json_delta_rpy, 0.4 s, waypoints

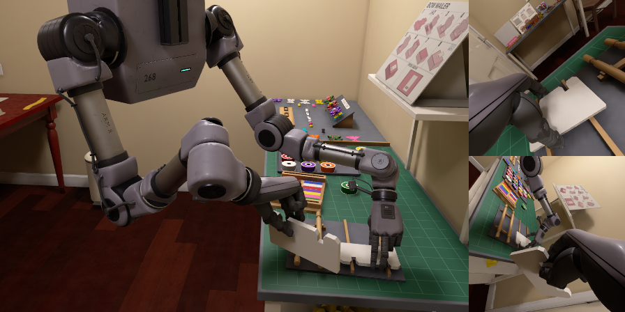R 485 -106 261, 43 23 -87, 1 97 26, 2, tips 15 37 123, 21 55 125, 5 54 125, -12 43 56, -28 40 51. L 567 235 36, 0 0 -100, -43 90 0, 86, tips 15 3 125, 25 -97 127, 5 -99 126, -11 -40 66, -27 -38 59. Base. Camera 776 -698 670, -54 75 -38, 81 58 0

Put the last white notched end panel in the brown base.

{"right": {"position": {"x": 0.1, "y": 0.1, "z": 0.3}, "grip": 0.00, "thumb": {"thumb_x": 5.1, "thumb_y": 36.1, "thumb_z": -20.0}, "index": {"index_x": -2.0, "index_y": -21.1, "index_z": -10.2}, "middle": {"middle_x": 0.0, "middle_y": -21.0, "middle_z": -13.0}, "ring": {"ring_x": 0.1, "ring_y": 0.1, "ring_z": 0.0}, "little": {"little_x": 0.2, "little_y": 0.1, "little_z": -0.1}}, "left": {"position": {"x": 0.1, "y": 0.0, "z": -4.4}, "rotation": {"roll": 0.1, "pitch": -0.2, "yaw": 0.0}, "grip": 0.71, "thumb": {"thumb_x": -0.4, "thumb_y": -9.7, "thumb_z": 0.4}, "index": {"index_x": -0.2, "index_y": 2.2, "index_z": -0.4}, "middle": {"middle_x": 0.0, "middle_y": 6.2, "middle_z": -0.1}, "ring": {"ring_x": -0.2, "ring_y": -0.3, "ring_z": -0.4}, "little": {"little_x": -0.3, "little_y": -0.2, "little_z": -0.7}}, "base": {"forward": -0.1, "left": 0.2, "turn_left": 0.0}}
